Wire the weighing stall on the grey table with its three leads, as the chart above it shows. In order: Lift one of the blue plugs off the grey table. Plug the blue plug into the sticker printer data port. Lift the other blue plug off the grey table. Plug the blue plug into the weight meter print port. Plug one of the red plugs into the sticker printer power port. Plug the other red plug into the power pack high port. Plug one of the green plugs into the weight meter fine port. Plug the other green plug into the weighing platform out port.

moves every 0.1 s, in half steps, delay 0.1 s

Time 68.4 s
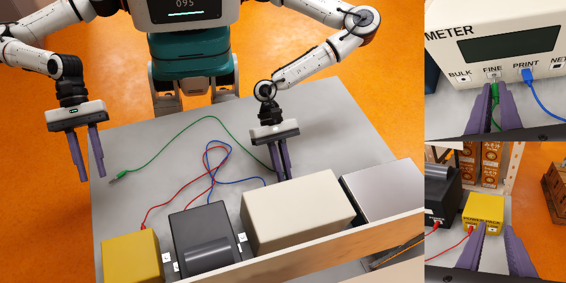C556 R424661339522557421404500473031e347636432 L545700352522560423404500473012e593631433

L508500473
L508498473
L511498468
L511496463
L508496473495500498500
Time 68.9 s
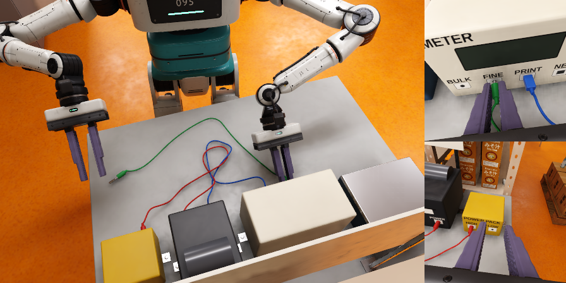C556 R424661339522557421404500473031e347636432 L546701348521562424404500473013e593630433

hold
hold
L503498492
L501498502
hold
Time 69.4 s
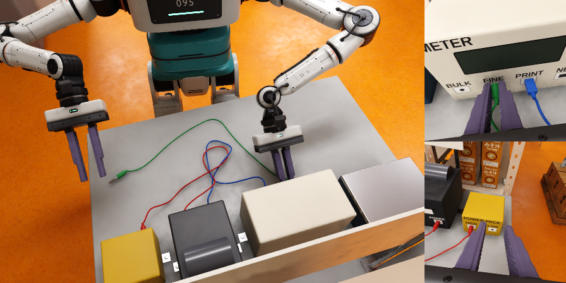C556 R424661339522557421404500473031e347636432 L547701347522561424404501473012e592630432

L499498503
hold
hold
L500498500500500500515
L501498497500500500520
hold
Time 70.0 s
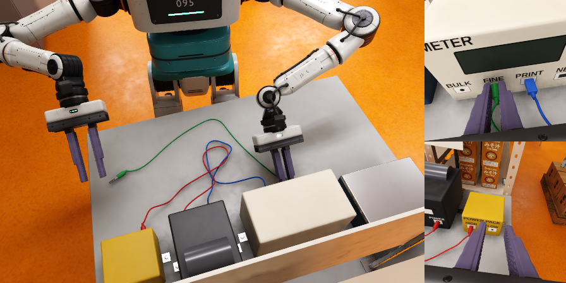C556 R424661338522557421404500473031e347636432 L547701347522561423404500473016e593631432

hold
hold
L499500503
L495488515
L491472532
L477460544500504500500
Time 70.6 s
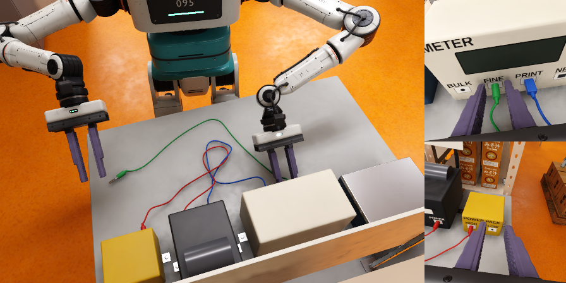C556 R424661338522557421404500473031e347636432 L546699348522560423404501473032e593630433

L460456549500508500500e503478503
L432468541500516500500e490480487
L408484529500524500500
L394496522500528500500
L389500519500532500500
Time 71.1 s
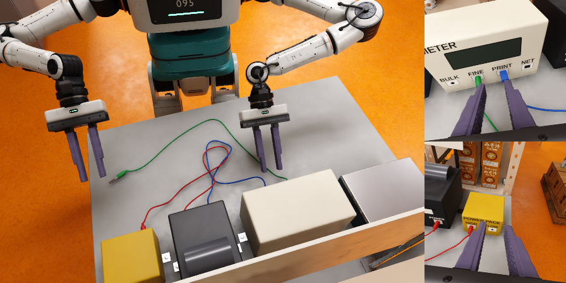C556 R424661339522557421404500473031e347636432 L532690359512560421401500485032e592626432

L388500518500532500500
L389500519500532500500
L387500520500532500500
L387502520501534502500e449498465
L389502519501534502500
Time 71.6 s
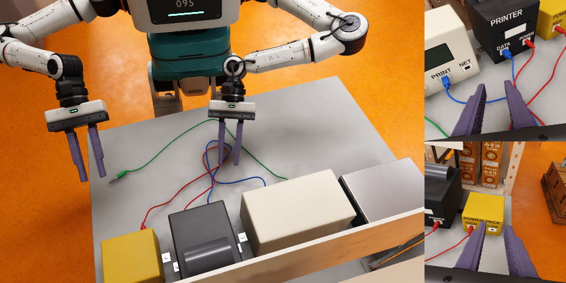C556 R424661339522557421404500473031e347636432 L501690364489560421401501515032e580628421

L389502519500532500504
L390504521500532500500
L390504521499532503507
L390504521499534503500
L390504521500534500500
